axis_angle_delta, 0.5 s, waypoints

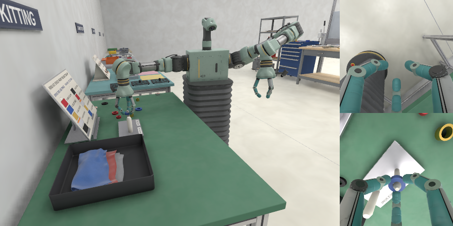R 447 -533 91, 0 0 -100, -39 92 0, 29, tips 0 -21 146, 20 11 146, -21 12 146. L 468 220 140, 17 0 -99, 99 0 17, 38, tips 0 27 146, 23 -13 146, -23 -13 146. Base. Camera 1505 -348 481, -93 4 -37, 6 100 -5

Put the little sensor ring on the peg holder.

right position: 0.0 -0.1 -1.4; gripper: 1.4; thumb: 0.0 0.7 -0.3; index: -1.0 -0.7 -0.4; middle: 1.0 -0.6 -0.4
left position: 0.0 0.0 0.0; rotation: 0.86 -0.51 0.01 0.1; gripper: 3.7; thumb: 0.0 0.1 0.0; index: 0.0 0.0 0.0; middle: 0.0 0.0 0.0
base: 0.0 0.0 0.0
